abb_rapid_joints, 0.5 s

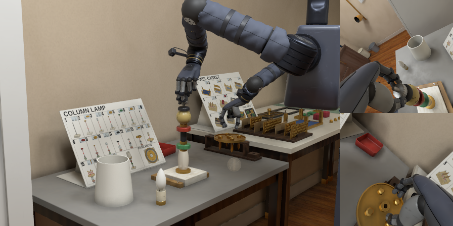R joints 82 71 -116 127 25 -59 91, 448 -296 134, 0 0 -100, 99 -16 0, 44, tips 15 17 125, 24 76 126, 6 76 125, -10 41 66, -21 39 59. L joints 116 13 -120 97 106 -101 167, 483 121 307, 0 0 -100, 7 -100 0, 25, tips 16 -24 125, 24 -65 126, 6 -64 125, -10 -43 56, -22 -42 51. Torso joints 729. Base. Camera -208 1562 560, 45 -87 -19, -89 -46 0
T_ROB_R: MoveAbsJ [82.2,70.8,-115.7,126.7,25.3,-59.3,90.5], vmax, fine, tool0;
T_ROB_R: g_MoveTo 43.9;
T_ROB_R: Set_thumb [15.2,17.1,124.7];
T_ROB_R: Set_index [24.1,75.9,125.5];
T_ROB_R: Set_middle [5.8,76.0,125.2];
T_ROB_R: Set_ring [-9.6,40.5,65.6];
T_ROB_R: Set_little [-21.4,39.4,59.2];
T_ROB_L: MoveAbsJ [116.2,12.7,-120.3,96.5,106.1,-101.3,166.5], vmax, fine, tool0;
T_ROB_L: g_MoveTo 25.2;
T_ROB_L: Set_thumb [16.3,-24.3,124.6];
T_ROB_L: Set_index [23.6,-64.9,125.9];
T_ROB_L: Set_middle [5.7,-64.1,125.3];
T_ROB_L: Set_ring [-10.0,-43.2,55.8];
T_ROB_L: Set_little [-22.0,-42.0,50.6];
Set_torso [728.7];
Set_base [0.0,0.0,0.0];

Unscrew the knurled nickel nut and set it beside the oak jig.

T_ROB_R: g_MoveTo 44.2;
T_ROB_R: Set_thumb [15.2,17.1,124.8];
T_ROB_R: Set_index [24.1,76.0,125.5];
T_ROB_R: Set_middle [5.8,76.1,125.2];
T_ROB_R: Set_ring [-9.7,40.2,66.2];
T_ROB_R: Set_little [-21.3,39.6,58.7];
T_ROB_L: MoveAbsJ [125.1,12.6,-121.0,95.6,112.3,-103.2,160.6], vmax, fine, tool0;
T_ROB_L: g_MoveTo 10.3;
T_ROB_L: Set_thumb [17.3,-43.3,119.6];
T_ROB_L: Set_index [21.9,-52.9,122.5];
T_ROB_L: Set_middle [5.7,-56.1,123.3];
T_ROB_L: Set_ring [-10.1,-43.4,55.6];
T_ROB_L: Set_little [-21.4,-41.6,51.0];
Set_base [0.0,-0.1,0.0];
